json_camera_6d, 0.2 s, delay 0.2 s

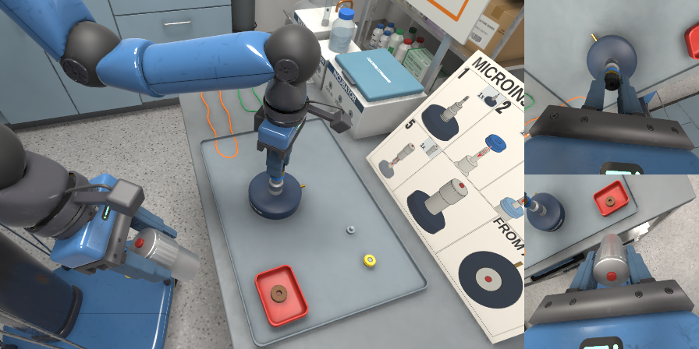R -135 105 415, 48 53 70, 3 79 -62, 46. L 30 -19 587, -4 61 79, -43 70 -57, 24. Camera 564, 4 -62 -79
{"right": {"position": [-0.135, 0.105, 0.415], "rotation": [0.877, -0.319, -0.360, 0.033, 0.787, -0.616], "gripper": 0.046}, "left": {"position": [0.030, -0.019, 0.587], "rotation": [0.901, 0.364, -0.237, -0.432, 0.702, -0.566], "gripper": 0.024}}

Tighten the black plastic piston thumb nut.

{"right": {"position": [-0.135, 0.104, 0.415], "rotation": [0.876, -0.319, -0.361, 0.033, 0.788, -0.615], "gripper": 0.036}, "left": {"position": [0.031, -0.020, 0.586], "rotation": [0.574, 0.659, -0.487, -0.818, 0.430, -0.382], "gripper": 0.000}}
